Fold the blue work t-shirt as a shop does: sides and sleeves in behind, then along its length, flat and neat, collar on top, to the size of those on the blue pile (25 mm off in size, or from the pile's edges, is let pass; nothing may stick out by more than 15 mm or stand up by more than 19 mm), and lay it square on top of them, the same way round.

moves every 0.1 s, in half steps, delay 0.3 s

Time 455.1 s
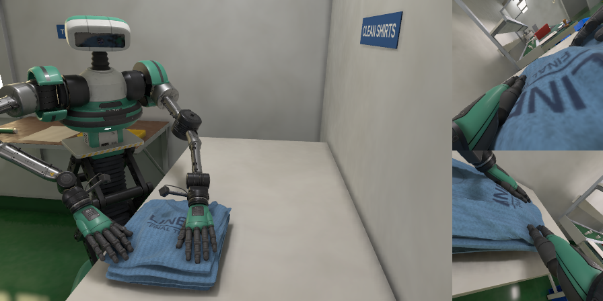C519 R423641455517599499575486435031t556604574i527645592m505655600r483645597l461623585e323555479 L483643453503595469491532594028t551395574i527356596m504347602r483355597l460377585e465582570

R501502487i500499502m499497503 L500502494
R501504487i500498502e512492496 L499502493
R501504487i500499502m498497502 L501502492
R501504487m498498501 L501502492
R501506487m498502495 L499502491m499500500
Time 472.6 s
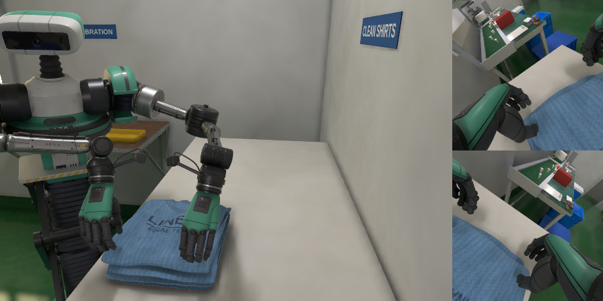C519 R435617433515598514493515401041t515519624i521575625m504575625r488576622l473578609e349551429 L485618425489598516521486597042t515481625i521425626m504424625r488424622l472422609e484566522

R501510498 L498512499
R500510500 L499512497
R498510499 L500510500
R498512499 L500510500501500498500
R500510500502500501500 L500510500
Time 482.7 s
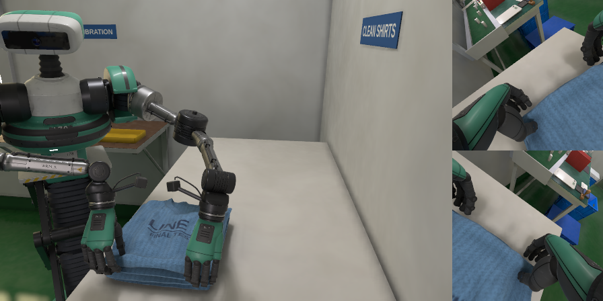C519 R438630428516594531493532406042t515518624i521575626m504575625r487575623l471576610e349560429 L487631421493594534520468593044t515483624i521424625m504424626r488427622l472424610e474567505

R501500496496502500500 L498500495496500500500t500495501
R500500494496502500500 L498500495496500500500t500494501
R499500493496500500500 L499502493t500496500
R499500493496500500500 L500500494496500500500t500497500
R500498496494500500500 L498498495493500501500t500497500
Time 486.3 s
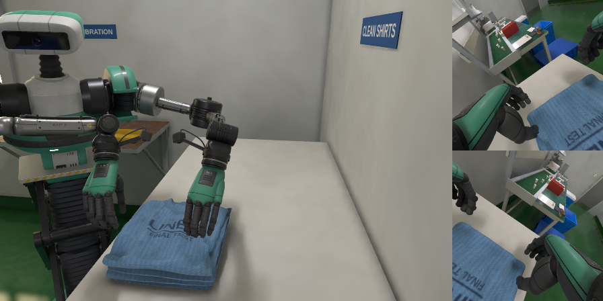C519 R438604437514599506492507401047t515515624i521578626m504578625r488578622l473580609e353544432 L487604430488599510521492597046t515484624i521422625m504423626r488422622l473420609e487562531

B463527500
B459529500
B459530500
B460529500
B464526500
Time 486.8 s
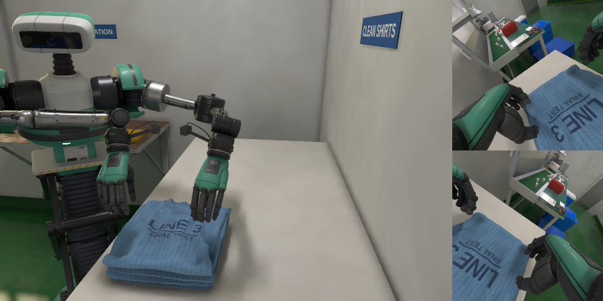C519 R441604458514599506492507401047t515515624i521578626m504578625r488578622l473580609e356544453 L490604451488599510521493597046t515484624i521422625m504423626r488422622l473420609e490562552

B469522500
B477517500
B485511500
hold
hold
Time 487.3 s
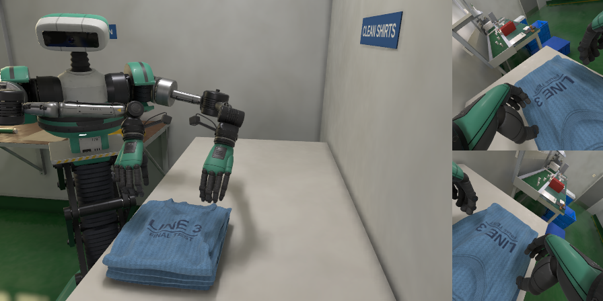C519 R444603481514599505492506401047t515515624i521578626m504578625r488578622l473580609e359544474 L493603473488599509521493597046t515484624i521422625m504423626r488422622l473420609e493562573

hold
Rt504503501i500504500m500501500 B499500500
Rt528516499i501519499m500513502r500505501l500501500
Rt549538487i503543489m500539500r499517500l497508498
Rt548558469i505552478m500559488r497540495l493521493
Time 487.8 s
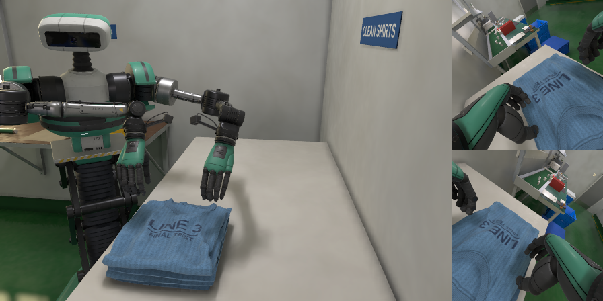C519 R444604481514599506492507401047t516516624i521579626m504578625r488578622l473580609e359544476 L493604474488599510521493597046t515484624i521422625m504423626r488422622l473420609e493562575

Rt521566456i504541477m500557477r496551483l491529487
Rt493554461i503523483m501536478r496545477l491532480
Rt485530478i501511490l495519486
Rt490512492m500505494r499511490l498509492
Rt493504499i500501498r499505496l499505495
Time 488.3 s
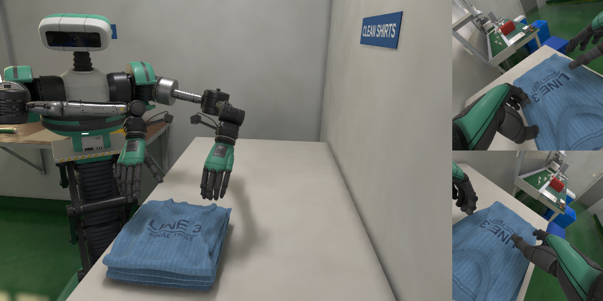C519 R444604482514599506492507401038t569591583i526639602m504648608r484633608l463611597e359544476 L493604475488599510521493597046t515484624i521422625m504423626r488422622l473420609e493562575

Ri500500499 Lt505498500i500496500m500499500
Rt497502499l499502497 Lt530483498i501480499m500488502r500495501l500499500
Rt499501499l499501498 Lt550461486i503459491m500466501r499481501l497492498
Rt500500499 Lt548442468i505445476m500444491r497457494l493480494
Rt501500500l500502498 Lt519434456i504460477m501446482r496446480l489465482
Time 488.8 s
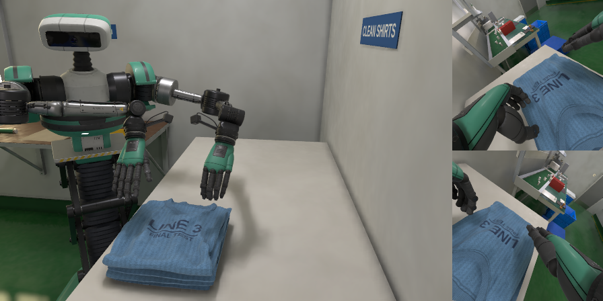C519 R444604482514599506492507401029t556604575i527643597m504653602r482645597l460623586e359544476 L493604475488599510521493597047t524480625i521415625m504419626r488421622l473420609e493562575

Rt500499500 Lt489446461i503478483m501465481r496457477l491470482
Rt500501500 Lt485471479i501491491m501484487l495480484
Rl500502498 Li501495495m500491492r499491491l498491491
Lt495497499m500493493l499495495
R495500496500498500500 L496502505498500499500r500498498
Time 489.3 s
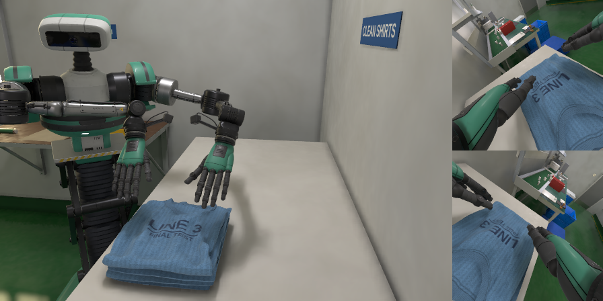C519 R444604482514599506492507401029t556604574i527643597m504653602r482645598l460623585e359544476 L493604475488599510521493597028t560399576i526359600m504353609r483359601l461382590e493562575

R487500488498492499500 L489504511496500499500m500497496
R481502482497488501500 L483508517496500499500t499499499m500497496
R477502478497486501500t501500500 L477508519494500498500m500497497
R475504475497486501500 L477510519494500498500
R475504475498484499500t501499500 L477510521494500498500m500498497
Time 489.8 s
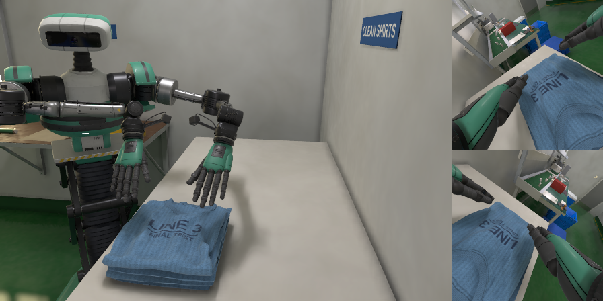C519 R442604480514599505497506400029t556604574i527643597m504653602r482645598l460624585e356544475 L491605476489599508521495598029t555396575i527357597m504348604r482355598l460377585e494562578

R475506475497484501500t497501501 L474512522494500498500
R474508473497482501500 L472512521493500497500m500501500
R476510473496482500500t494502500 L470512520493500497500m500501501
R474514473497482501500e461498491 L468514520493500497500
R476514473497480501500e458496492 L467516517493500497500
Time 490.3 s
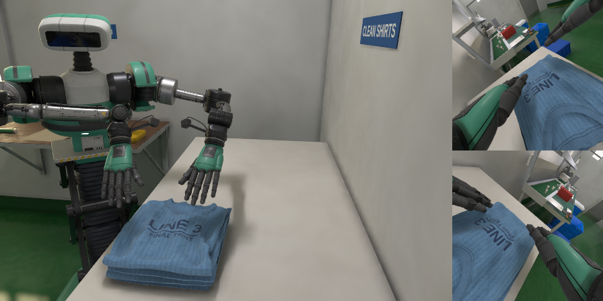C519 R435605473512599505512504401029t556604574i527643597m504653602r482645598l460624585e346544471 L485608481492600502521500598029t555396574i527357597m504346601r482355598l460377585e495563587

R477516471497480501500t499501500 L467516517493500497500
R479516472496478500500t502500500 L466514514493500497500
R476520473496478500500t501500500 L464516514493500497500
R478520474496478500500t501500500 L466516510491500496500
R482522475497478501500t498500500 L465516507493500497500
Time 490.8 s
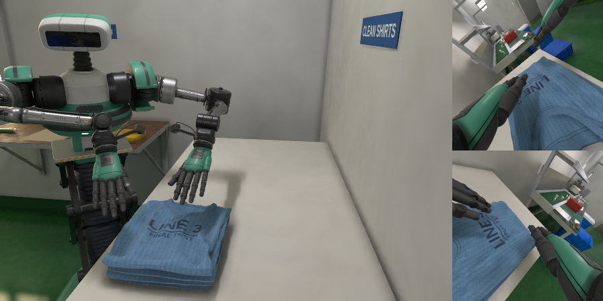C519 R429610466510599504530501405028t554605574i527643597m504653602r482645598l460624585e335545469 L477612485495600495521506598029t555396574i527357597m504347602r482355598l460377585e495563594

R486522475496478500500t499500500 L464518505494500498500
R488524476496478500500t502499500 L463516500494500500500
R488524476496478500500 L463518500
R491524479497480501500e478502500 L464516499496500500500
R493524480498486499500e489504500 L464516499495500502500
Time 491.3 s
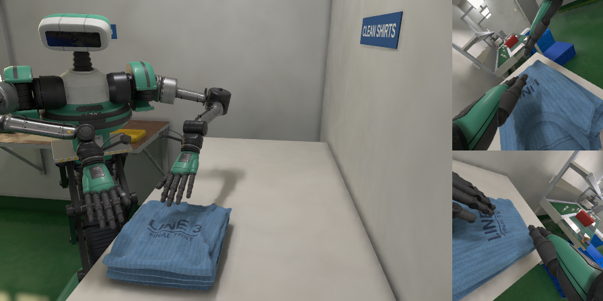C519 R425615459509600502549498413028t554605574i527643597m504653602r482645598l460624585e326547468 L468616486498599489521512597029t555396574i527357597m504347602r482355598l460377585e495565597

R496526479498492499500 L464516499
R497532481 L466516499497500501500
R497532481 L467516497496500500500
R497534486 L467516497e497508490
R497534490 L467514496497500501500
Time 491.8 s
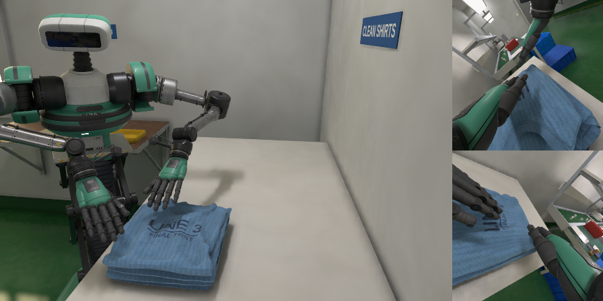C519 R424622453508600502558497419029t556604574i527643597m504653602r482645598l460624585e323549468 L458621486497599485521515597029t555396574i527357597m504347602r482355598l460377585e494568595

R499532493 L468512494496500500500
R499530497 L470512494
R500526500 L472512495497502501500
R499526502 L474510494497500501500
R500526500 L475510492497500501500
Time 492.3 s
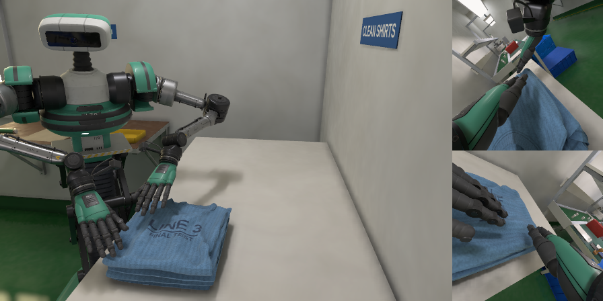C519 R423631451508600502558497419029t556604574i527643597m504653602r482645598l460624585e324554468 L450625484497598482521518596029t555396574i527357597m504347602r482355598l460377585e493572592

R500524500e508508501 L477510493497500501500
R500518500 L483508493497500501500
hold
hold
hold
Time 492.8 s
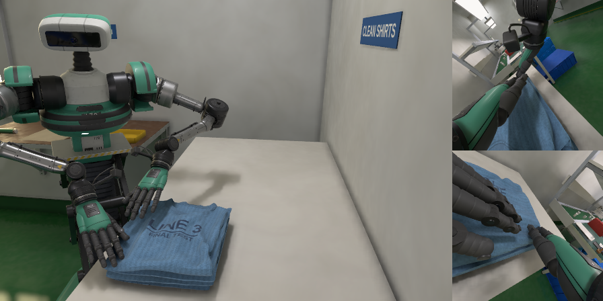C519 R423637451508600501558496419029t556604574i527643597m504653602r482645598l460624585e326557469 L444627482496598480521521596029t555396574i527357597m504347602r482355598l460377585e491575589

hold
hold
Rm501500501
L502500501
hold
Rm500499501
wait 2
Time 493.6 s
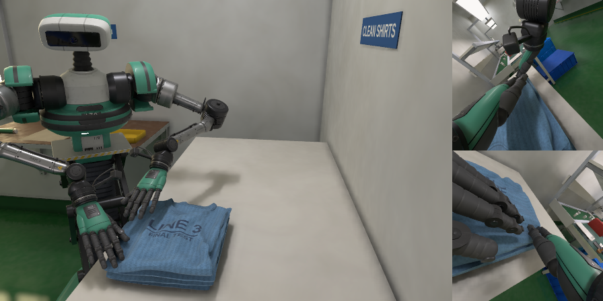C519 R423638451508600501558496419030t556604574i527643597m505654602r482645598l460624585e326557469 L444628482495598480521521596029t555396574i527357597m504347602r482355598l460377585e491575590

R500502500 L498508499
R500504500m500499500 L499518497
R500508500 L499522497
R500508500 L499522497
R499508502 L498522499
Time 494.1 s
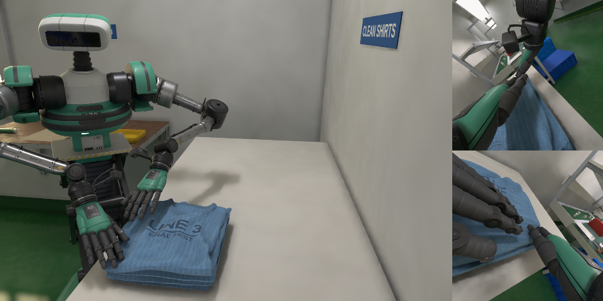C519 R423638451508600501558496419029t556604574i527643597m505653602r482645598l460624585e326557469 L444630482495598480521521596029t555396574i527357597m504347602r482355598l460377585e491576589

R499506502 L498522499
R499506502m499500501 L498522499
Ri500500501 L501520498
R501502503 L500518500
R502502505m500498502 L499516502
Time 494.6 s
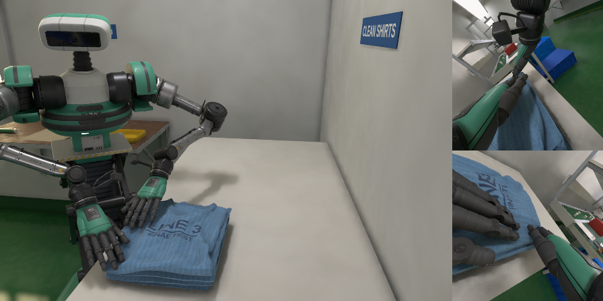C519 R423640451509600501558496419030t556604574i527644596m505654601r482645598l460624585e326558469 L444635481495598480521521596029t555396574i527357597m504347602r482355598l460377585e490579589

R501502507i500498502 L501514509
R501502509 L501512518
R501502509m500498502 L502510527
R501502507 L503508531
R502500505 L503504531
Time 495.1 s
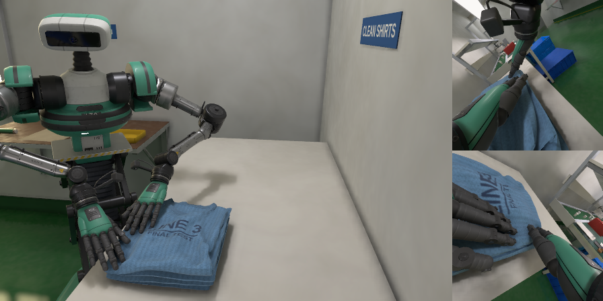C519 R423640452509600501558496419030t556604574i526644596m504654601r482645598l460624585e326559469 L444639483496598480521521596029t555396574i527357597m504347602r483355597l460377585e489580590

L501502530
Rm501498502 L503502531
Ri501498501m501498503 L503502531
L503502531m500501501
Ri501498502 L503502531
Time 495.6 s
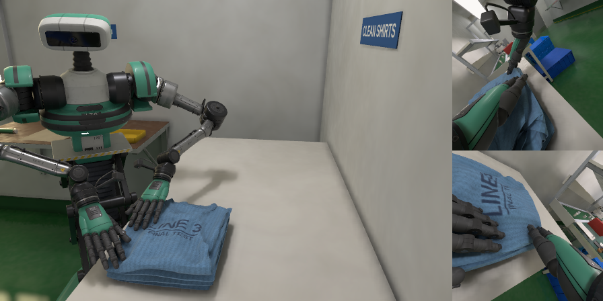C519 R423640453509600501558496419030t556604574i526644596m504654601r482645598l460624585e326559469 L444641491496598479521521595029t555396574i527356597m504346601r483355597l460377585e490578597

R499502502 L504502532r499501501
L504500532
L504502534
L502502533m500501502r500501501
Ri501499502 L502502533
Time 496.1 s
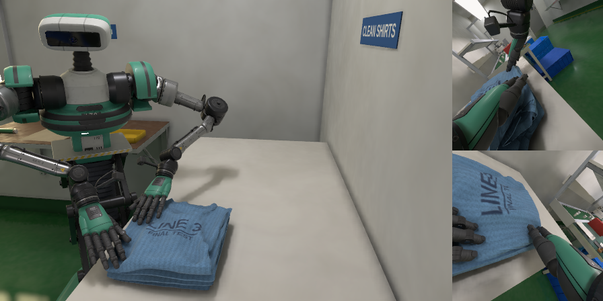C519 R423640453509600501558496419029t556604574i527643597m504654602r482645598l460624585e326559469 L445641499496598479521521595029t555396574i527356597m504346601r482355597l460377585e491575604

L504502534
L501502535
L502502533
L502502533m500501501
L504500534m500501500
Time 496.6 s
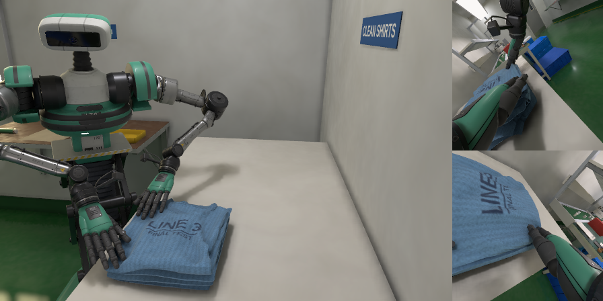C519 R423640453509600501558496419030t556604574i527644597m504654602r482645598l460624585e326559469 L446641508496598479521521595029t555396574i527356597m504346602r482355597l460377585e491570611

L502500533
Rm501497502 L503502529m500501499
L502500527r501501501
Ri501498501 L503496525502500501500
L504488523m500500501
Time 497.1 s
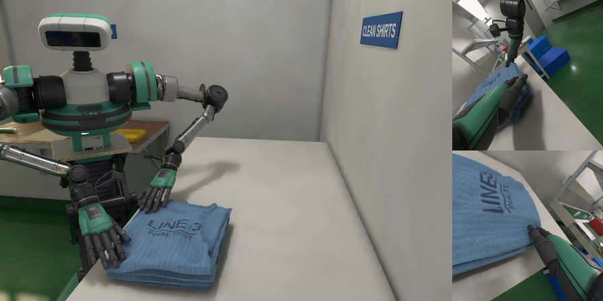C519 R423640453509600501558496419029t556604574i527644597m504653602r482645598l460624585e326559469 L446641516496598479521521595029t555396574i527356597m504347602r482355597l460377585e491565617

L504482521503500499500
L503478519r500499500
L503474514503500499500
Ri500499502 L505476509504500500500
Rm500499502 L507478505
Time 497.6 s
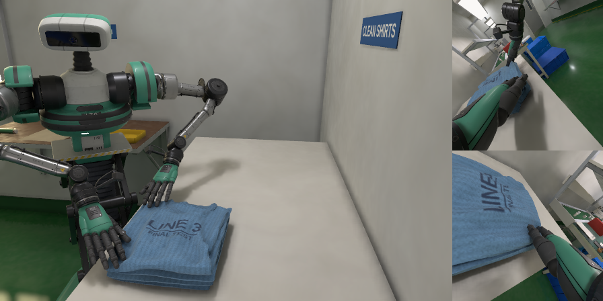C519 R423640453509600501558496418029t556604574i527643596m505652602r482645598l460624585e326559469 L447638522496598480521520596029t555396574i527356597m504347602r483356598l460377585e491558621

L507478505
L507478505503500499500
L507480505504500500500
L506480502
L506480502503500499500
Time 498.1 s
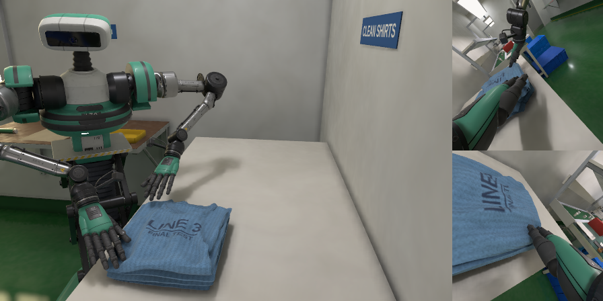C519 R423640453509600501558496418030t556604574i527644597m504653602r482645598l460624585e326559469 L448632524497598483521517596029t555396574i527356597m504347602r483355598l460377585e490552624

L506480500503500499500
L509482499503500499500
L507484499502500501500
L504490500502500501500
hold
